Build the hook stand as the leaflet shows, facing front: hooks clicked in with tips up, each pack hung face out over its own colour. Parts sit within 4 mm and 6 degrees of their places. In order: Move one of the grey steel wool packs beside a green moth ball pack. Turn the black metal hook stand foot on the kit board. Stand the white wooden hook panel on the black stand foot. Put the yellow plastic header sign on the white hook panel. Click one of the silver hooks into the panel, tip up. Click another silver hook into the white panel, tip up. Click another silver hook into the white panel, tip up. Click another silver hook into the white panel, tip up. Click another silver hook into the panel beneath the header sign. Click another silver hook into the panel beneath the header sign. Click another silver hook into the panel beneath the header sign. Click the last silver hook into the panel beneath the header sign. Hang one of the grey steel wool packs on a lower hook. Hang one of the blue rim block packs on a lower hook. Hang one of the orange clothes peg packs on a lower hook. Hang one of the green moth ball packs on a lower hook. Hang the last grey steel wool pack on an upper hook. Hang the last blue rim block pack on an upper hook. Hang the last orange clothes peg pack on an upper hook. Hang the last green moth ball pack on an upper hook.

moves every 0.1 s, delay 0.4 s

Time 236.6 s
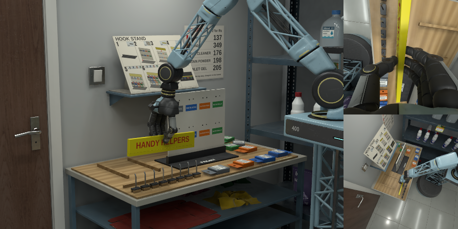C509 R494605774488599505432488573010t500482676i530515678m500515678r470514678e568453731

R527460546503503502500
R527462548503503502500
R527463548504504501500
R526464549504504501500
R525466550504504501500
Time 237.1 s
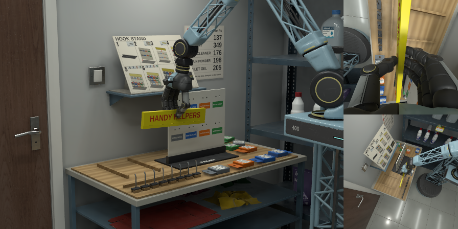C509 R507582793484598509434483573010t500482676i530515678m500515678r470514678e588440733

R526467552504504502500
R526469553505503501500
R525471553505503500500
R523474553505502500500
R523478552504501499500
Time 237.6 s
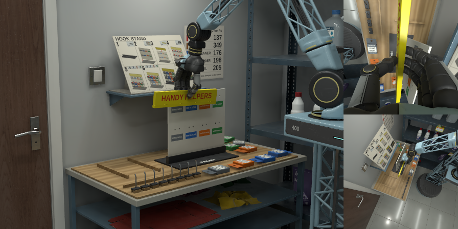C509 R520564817482597516439476576010t500482676i530515678m500515678r470514678e599435735

R521488545503500498500
R515497535502500498500
R507502519
hold
R500499500
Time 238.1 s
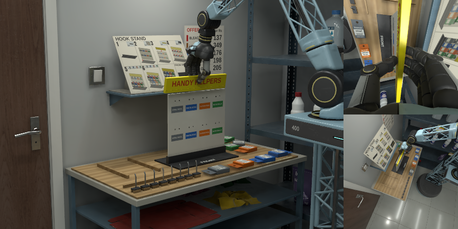C509 R531552842482596523442471576010t500482676i530515678m500515678r470514678e604435741

hold
hold
hold
hold
R500499499
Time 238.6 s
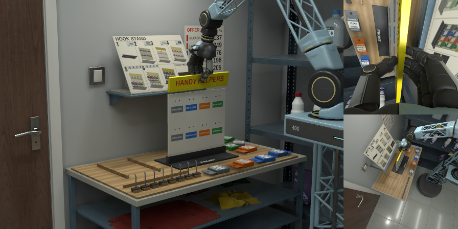C509 R535551851484596525441471575010t500482676i530515678m500515678r470514678e603437745

R500499499
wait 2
R497502498502500500500
R494504497504499501500
R494506497t500515494i500494498m500490496r500490496
R496505501
R497504505
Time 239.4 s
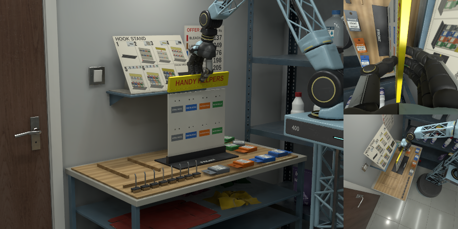C509 R535551851484596525441471575010t500482676i530515678m500515678r470514678e603437745

R495502506500500499500e497504508
R496500505497500497500
R497500505494500495500
R497502506492501494500
R496502506491501493500
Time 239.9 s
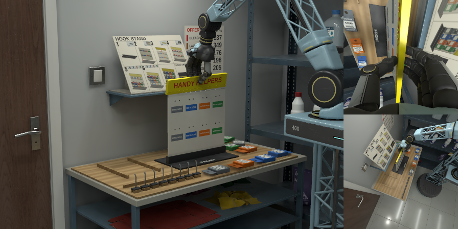C509 R533553851483595528441468574010t500482676i530515678m500515678r470514678e602437745

R500501506492500494500
R504501507494500495500
R505503506496500498500
R504506503497500501500
R502507501498500502500
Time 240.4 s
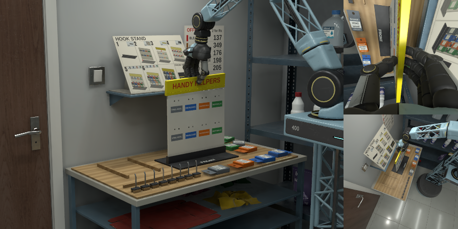C509 R531554854491598518439480577010t500482676i530515678m500515678r470514678e597443752

R502507499498501502500
R500504498
R500502499500500500500
hold
hold
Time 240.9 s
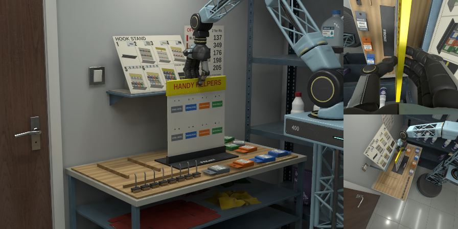C509 R533557856494599511438488578010t500482676i530515678m500515678r470514678e595446757

R502501500500500501500t500508497i500497499m500495498r500495498
Rt500499500i500499500m500499500r500499500
R503500500i500501500m500501500r500501500
R501500500500501500500
Rt500500499i500501500m500501500r500501500
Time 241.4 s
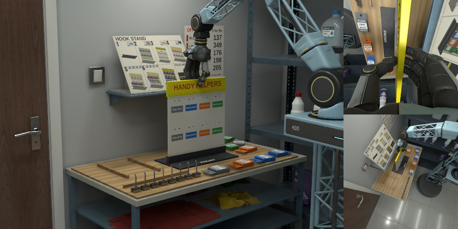C509 R533557856493599510439488578010t500482676i530515678m500514678r470514678e595446758

Rt500499500i500502500m500501500r500501500
Rt500495500i500505500m500505500r500505500
R501498500t500491500i500508500m500509500r500510500
R501489500i500508500m500509500
R500479500t500495500
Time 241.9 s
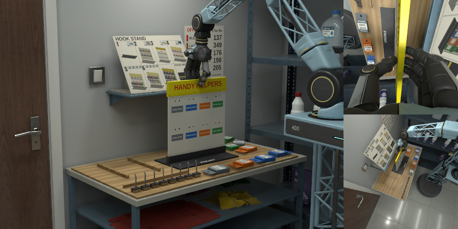C509 R533557855492599510439488578013t500480676i530517678m500516678r470516678e596446757

R500472500
R500473499
R501482500
R500492500
hold
